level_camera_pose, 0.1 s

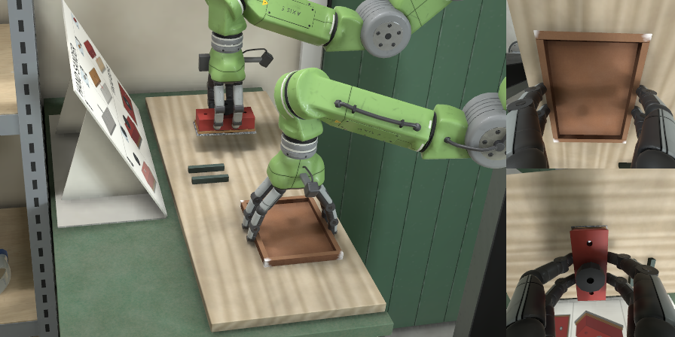R -11 785 1495, 1 100 0, 19 0 -98, 39, tips 18 -28 146, 18 27 146, -18 28 146, -18 -27 146. L 115 837 1203, 0 100 0, -97 0 -23, 126, tips 18 74 146, 18 -71 147, -18 -71 147, -18 73 146. Base. Camera 870, 3 52 86, 100 -6 0
R497696624501600500519500402039t500500500i500500500m500500500r500500500 L529709551500600500403500477126t500500500i500500500m500500500r500500500 B500500500

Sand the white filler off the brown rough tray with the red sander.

R497696609500600500520500402024t500535484i500453474m500452473r500547474 L529709551500600500403500477114t500458505i500565498m500566498r500433499
